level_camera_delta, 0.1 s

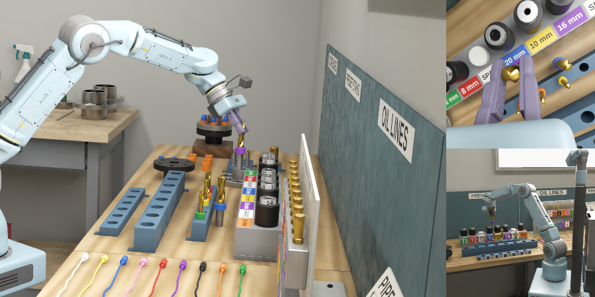R 64 320 1850, 58 77 -29, -45 0 -89, 15. Base. Camera 563, 1 20 98, 100 -6 0

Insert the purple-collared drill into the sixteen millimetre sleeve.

R524487455500500500485 B500500500
